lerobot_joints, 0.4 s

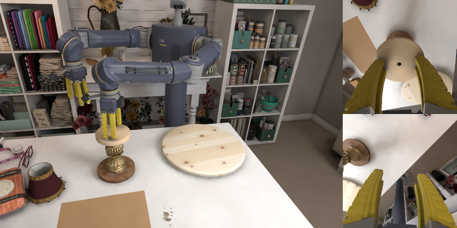R joints 95 20 -87 70 -128 119 -155, 708 -117 241, 0 0 -100, -26 -97 0, 80. L joints 90 13 -81 49 -137 119 114, 775 134 201, 0 0 -100, -87 -48 0, 75. Camera 1357 701 710, -77 -42 -48, -49 87 4
{"right_j1.pos": 95.5, "right_j2.pos": 19.9, "right_j3.pos": -86.6, "right_j4.pos": 69.8, "right_j5.pos": -127.6, "right_j6.pos": 119.4, "right_j7.pos": -155.2, "right_grip.pos": 73, "left_j1.pos": 90.0, "left_j2.pos": 13.1, "left_j3.pos": -80.7, "left_j4.pos": 49.1, "left_j5.pos": -136.6, "left_j6.pos": 119.5, "left_j7.pos": 114.1, "left_grip.pos": 68}

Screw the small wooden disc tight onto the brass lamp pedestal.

{"right_j1.pos": 95.5, "right_j2.pos": 19.9, "right_j3.pos": -86.6, "right_j4.pos": 69.8, "right_j5.pos": -127.6, "right_j6.pos": 119.3, "right_j7.pos": -155.3, "right_grip.pos": 73, "left_j1.pos": 92.1, "left_j2.pos": 13.3, "left_j3.pos": -87.2, "left_j4.pos": 49.0, "left_j5.pos": -128.7, "left_j6.pos": 114.9, "left_j7.pos": 66.9, "left_grip.pos": 62}
